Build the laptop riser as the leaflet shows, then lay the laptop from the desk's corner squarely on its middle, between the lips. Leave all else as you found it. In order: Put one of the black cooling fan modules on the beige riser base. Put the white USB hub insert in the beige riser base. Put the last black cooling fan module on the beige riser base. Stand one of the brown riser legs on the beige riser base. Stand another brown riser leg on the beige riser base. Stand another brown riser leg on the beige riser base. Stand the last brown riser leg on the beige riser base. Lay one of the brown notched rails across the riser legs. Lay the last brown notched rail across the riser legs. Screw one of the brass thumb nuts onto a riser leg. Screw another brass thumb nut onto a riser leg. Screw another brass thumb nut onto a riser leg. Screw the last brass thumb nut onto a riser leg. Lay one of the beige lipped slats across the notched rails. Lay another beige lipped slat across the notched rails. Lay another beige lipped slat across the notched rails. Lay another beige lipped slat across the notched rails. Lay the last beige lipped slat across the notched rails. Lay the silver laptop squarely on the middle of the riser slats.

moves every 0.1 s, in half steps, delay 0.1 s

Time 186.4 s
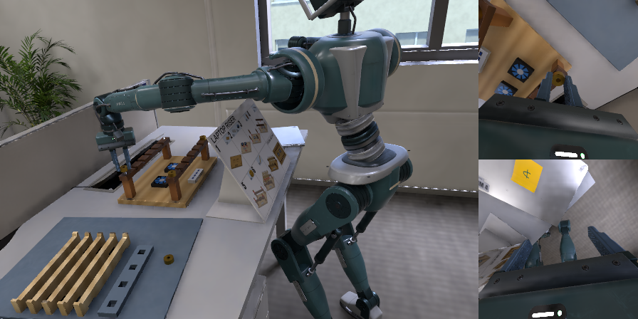C526 R556603600500600501577499564110e619558640 L398621499500600500404500473024e459552459

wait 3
L498500508
L496502514498498501500
L496504514
L496504509
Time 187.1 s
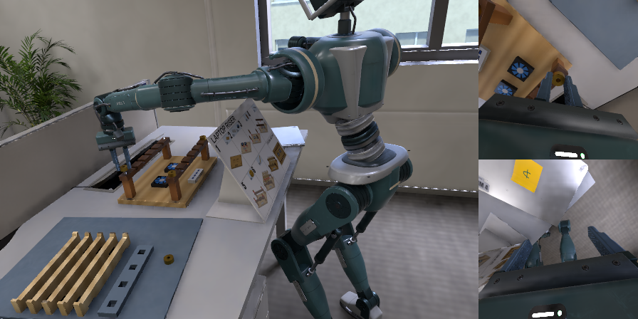C526 R556603600500600501577499564110e619558640 L397621501500600500404500472024e459552460

L498506505
L499510503
L500510500
L500508500500508500500
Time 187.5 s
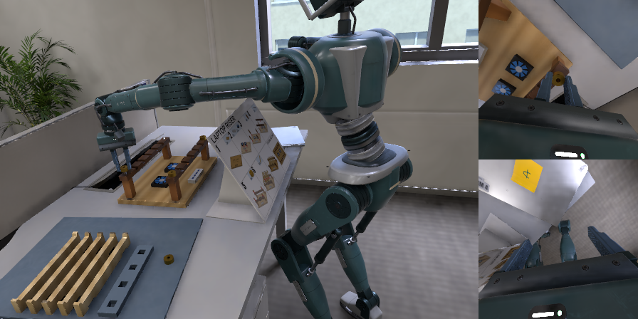C526 R556603600500600501577499564110e619558640 L397623502499600500404499472024e458552462

L500506500500548500500
L500502500500592500500
L500500500500614500500
L500500500500618500500
